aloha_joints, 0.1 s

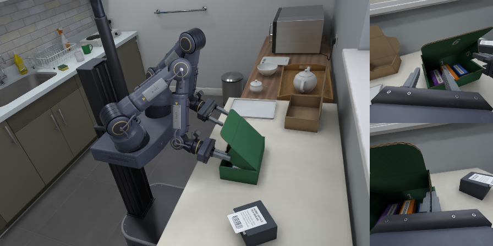R joints -48 81 -35 127 29 -77 26, 505 -107 126, 97 -1 -23, -2 -100 -4, 2. L joints -30 58 -20 145 7 -87 -15, 436 102 175, 93 -19 -31, -27 -93 -25, 58. Torso joints 580. Base. Camera 764 -940 899, -38 74 -55, 92 37 -14
[-0.521, 1.017, -0.351, 2.534, 0.119, -1.524, -0.266, 0.52, -0.844, 1.416, -0.619, 2.221, 0.502, -1.343, 0.448, 0.02, 0.580, 0.000, 0.000, 0.000]

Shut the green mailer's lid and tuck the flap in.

[-0.595, 0.836, -0.437, 2.583, -0.002, -1.332, -0.378, 0.52, -0.843, 1.416, -0.618, 2.221, 0.502, -1.343, 0.450, 0.00, 0.579, 0.000, 0.000, 0.000]
